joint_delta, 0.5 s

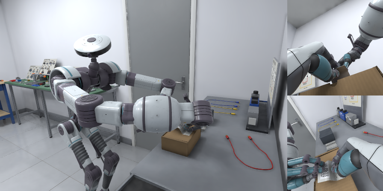R joints 115 24 -85 54 135 -81 -17, 823 -18 1001, -68 26 -69, 47 87 -13, 0, tips 21 50 153, 30 64 155, 6 62 153. L joints 106 32 -109 116 -47 -96 115, 767 -13 1010, 97 -10 -21, -22 -11 -97, 0, tips 22 -49 153, 30 -63 154, 6 -65 154. Torso joints 398. Base. Camera 1102 -820 1403, -54 80 -26, 83 55 -5

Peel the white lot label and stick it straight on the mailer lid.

R500500490498506504493500t500503499i500497499m500501501 L500500500499500501500500t500501500i500499500m500499500 B500500500
